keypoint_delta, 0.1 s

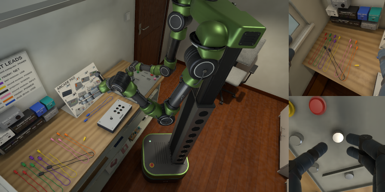R -74 1126 1294, 0 100 0, 71 0 -70, 28, tips 0 -23 145, 12 22 146, -12 22 146. L -254 662 635, -85 53 -9, 12 34 93, 126, tips 0 75 145, 12 -75 147, -12 -74 146. Base. Camera 1184, 5 72 70, 100 -7 0

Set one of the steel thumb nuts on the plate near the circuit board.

R501523499497500503503500497t500500500i500500500m500500500 L500500500t500499500i500500500m500500500 B500500500
